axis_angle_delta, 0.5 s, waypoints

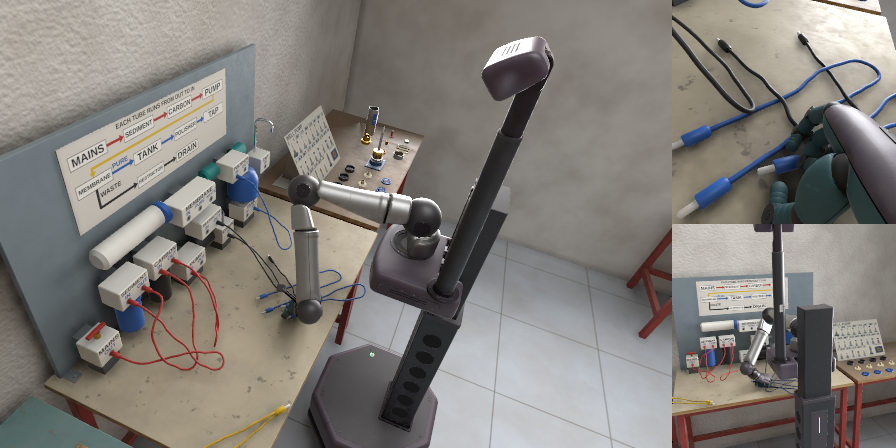R 388 142 0, 48 -2 -87, -3 -100 1, 20, tips 17 22 106, 17 71 108, 6 44 75, -10 40 66, -21 39 59. Base. Camera 44 1063 1161, 19 -76 -62, -93 -35 14

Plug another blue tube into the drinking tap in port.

position: 0.0 0.0 -0.4; rotation: 0.64 -0.65 0.41 1.1; gripper: 1.3; thumb: 0.0 0.5 0.0; index: 0.1 -0.6 0.0; middle: 0.0 0.0 0.0; ring: 0.0 0.0 0.1; little: 0.0 0.0 0.0
